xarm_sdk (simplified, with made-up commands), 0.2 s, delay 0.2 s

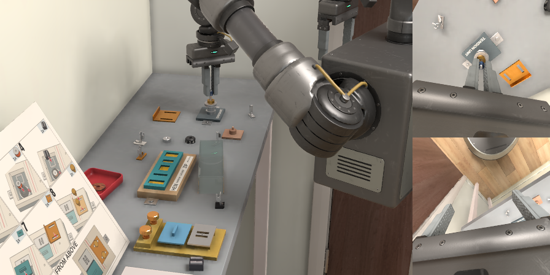R 273 -160 1051, 0 0 -100, 0 100 0, 110. L 535 -18 931, 0 0 -100, 50 87 0, 10. Base. Camera -438 1256 1562, 55 -71 -43, -79 -61 -1
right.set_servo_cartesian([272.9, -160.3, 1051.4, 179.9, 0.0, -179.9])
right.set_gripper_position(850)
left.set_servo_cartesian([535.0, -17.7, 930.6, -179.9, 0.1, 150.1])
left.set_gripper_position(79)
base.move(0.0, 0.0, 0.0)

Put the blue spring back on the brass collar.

right.set_servo_cartesian([273.0, -160.2, 1051.4, 179.9, 0.0, -179.9])
left.set_servo_cartesian([534.9, -17.8, 918.0, -179.9, 0.1, 150.1])
left.set_gripper_position(0)
base.move(0.1, 0.0, 0.0)
